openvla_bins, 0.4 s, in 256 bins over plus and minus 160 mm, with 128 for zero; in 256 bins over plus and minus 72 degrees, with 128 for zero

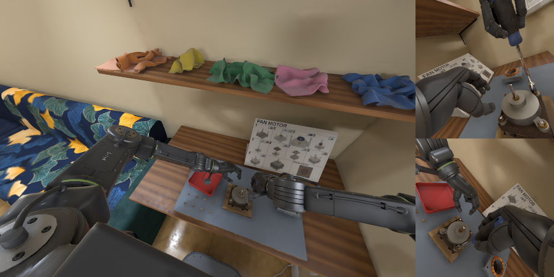R 181 193 523, -4 73 68, 6 -68 73, 21, tips 12 21 104, 21 54 105, 5 56 105, -8 36 47, -18 35 43. L 128 190 656, 48 73 49, -86 49 12, 26, tips 12 -20 104, 20 -59 106, 5 -58 105, -8 -34 55, -18 -33 50. Base. Camera 753, 0 -70 -71

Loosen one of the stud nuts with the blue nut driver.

127 129 127 127 80 79 19 128 128 128 128 128 128 128 128 128 128 128 128 128 128 128 128 128 128 128 128 128 82 128 128 128 128 128 128 128 128 128 128 128 128 128 128 128 128 128 128
